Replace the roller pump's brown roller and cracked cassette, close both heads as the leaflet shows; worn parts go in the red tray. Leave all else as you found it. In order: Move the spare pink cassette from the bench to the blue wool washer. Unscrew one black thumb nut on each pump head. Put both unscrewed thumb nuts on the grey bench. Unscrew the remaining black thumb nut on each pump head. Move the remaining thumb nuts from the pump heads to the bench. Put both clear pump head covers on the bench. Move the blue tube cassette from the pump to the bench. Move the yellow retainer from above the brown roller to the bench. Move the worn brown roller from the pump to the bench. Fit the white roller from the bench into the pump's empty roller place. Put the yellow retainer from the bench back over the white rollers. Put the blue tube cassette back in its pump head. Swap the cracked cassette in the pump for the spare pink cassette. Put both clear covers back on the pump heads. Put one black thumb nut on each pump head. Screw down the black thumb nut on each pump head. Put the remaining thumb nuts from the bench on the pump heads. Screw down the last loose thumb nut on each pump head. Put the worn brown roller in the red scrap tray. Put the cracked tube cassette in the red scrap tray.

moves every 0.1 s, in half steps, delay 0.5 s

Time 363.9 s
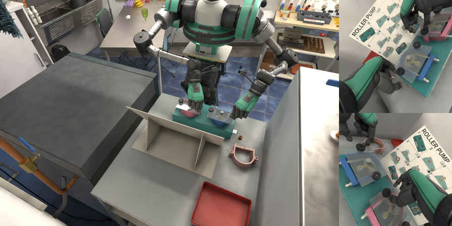C548 R532681423500600501509501400016t513524625i515567625m506543574r490540566l479539559e461628499 L579681410500600499580500560014t513473624i515431625m507457574r490459565l479461559e656648482

R465502516t501503499 L504500455
R447502496t496499500 L525500459i499499500
R439500500e464488525 L528498449
R449502480e476486513 L539498467t491495499
R479502443i499488498e512490484 L554500512t492489498
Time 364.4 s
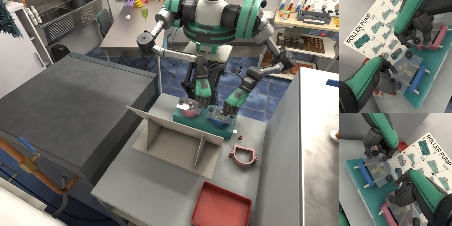C548 R542680432500600500510500400015t518525625i515568625m506544574r490540566l479539559e465629497 L568681414500600499580500559014t515474624i516433625m507457574r490459565l479461559e653651480

R512498442i500495499e535496470 L541502541t498496499
R541498483i500499500e533502476 L500500542t501499500
R554498507e531504479 L474498543t502501501
R560500501i500501500 L470500554i501502500
R549498523t514504501 L461502533i502508499
